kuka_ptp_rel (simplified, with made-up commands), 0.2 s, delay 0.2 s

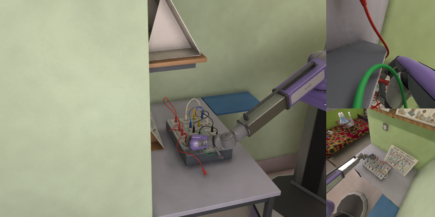R joints 3 70 241 -83 -53 32, 812 -233 877, -13 -90 -42, 98 -17 7, 0, tips 13 39 102, 19 58 103, 7 32 70, -8 28 64, -17 31 57. Torso joints 714. Base. Camera 1866 964 1928, -53 -71 -47, -80 60 0

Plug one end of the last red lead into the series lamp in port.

PTP_REL {A1 -0.07, A2 0.10, A3 -0.2, A4 0.09, A5 -0.08, A6 -0.11}
SET_thumb({thumb_x -2.2, thumb_y -16.7, thumb_z 6.8})
SET_index({index_x -4.0, index_y 18.2, index_z 10.6})
SET_middle({middle_x -0.1, middle_y 1.9, middle_z 9.1})
SET_ring({ring_x 0.1, ring_y -0.5, ring_z 7.1})
SET_little({little_x -1.5, little_y 0.4, little_z 6.6})
